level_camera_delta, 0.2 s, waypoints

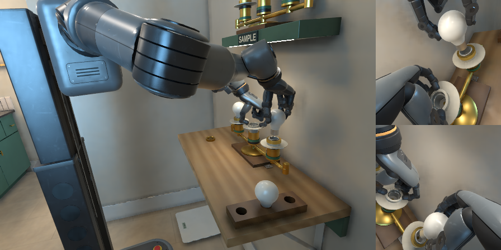R 267 221 651, 0 100 0, 85 0 53, 51, tips 17 13 124, 27 81 124, 6 81 124, -13 42 57. L 238 296 784, -7 100 3, -94 -7 32, 23, tips 17 -19 108, 26 -72 109, 6 -45 64, -13 -42 57. Base. Camera 421, -3 33 94, 100 9 0

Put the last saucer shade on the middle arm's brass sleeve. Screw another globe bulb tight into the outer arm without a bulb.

R500500500500500500485t501510499i500495500m500495499r500500500 L500514500500500500485t500495498i500506498m500500500r500501500 B500500500
